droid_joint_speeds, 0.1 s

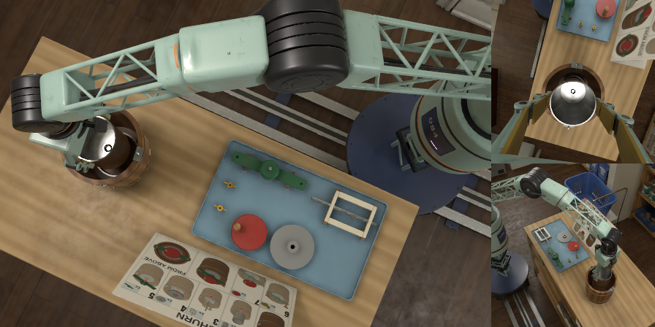R joints 16 53 64 -1 64 23, 973 -278 267, -1 -1 -100, 62 78 -1, 108. Torso joints 215. Base. Camera 738 70 1506, -6 -13 -99, -93 37 1

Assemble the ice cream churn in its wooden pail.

[0.00, 0.11, 0.12, 0.00, -0.24, 0.00, 0.44, 0.000, 0.000, 0.000, 0.00]
